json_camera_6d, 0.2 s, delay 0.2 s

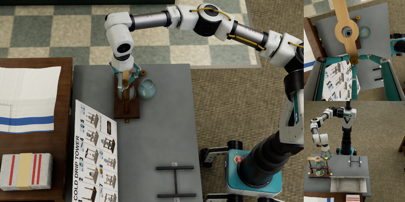R -111 -77 1481, -2 44 90, 75 60 -28, 34, tips 0 -23 198, 20 12 199, -20 12 199. Camera 1614, 3 -44 -90
{"arm": {"position": [-0.111, -0.077, 1.481], "rotation": [0.660, -0.669, 0.343, 0.751, 0.599, -0.278], "gripper": 0.034, "thumb": [0.000, -0.023, 0.198], "index": [0.020, 0.012, 0.199], "middle": [-0.020, 0.012, 0.199]}}

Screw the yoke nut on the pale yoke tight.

{"arm": {"position": [-0.111, -0.077, 1.480], "rotation": [-0.435, -0.813, 0.386, 0.900, -0.382, 0.209], "gripper": 0.037, "thumb": [0.000, -0.024, 0.199], "index": [0.021, 0.012, 0.199], "middle": [-0.021, 0.012, 0.199]}}
